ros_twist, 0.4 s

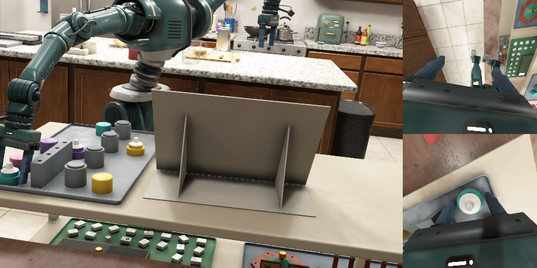R 156 -849 23, 3 -26 -97, -99 -15 1, 67. L 372 282 310, 0 0 -100, 0 -100 0, 110. Base. Camera 1040 -1583 494, -43 85 -29, 88 47 8

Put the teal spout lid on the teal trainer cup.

right_twist: {linear: {x: 0.000, y: 0.000, z: 0.000}, angular: {x: 0.00, y: 0.00, z: 0.00}}
right_gripper: {position: 0.023}
left_twist: {linear: {x: 0.000, y: 0.000, z: 0.000}, angular: {x: 0.00, y: 0.00, z: 0.00}}
left_gripper: {position: 0.110}
cmd_vel: {linear: {x: 0.000, y: 0.000}, angular: {z: 0.000}}
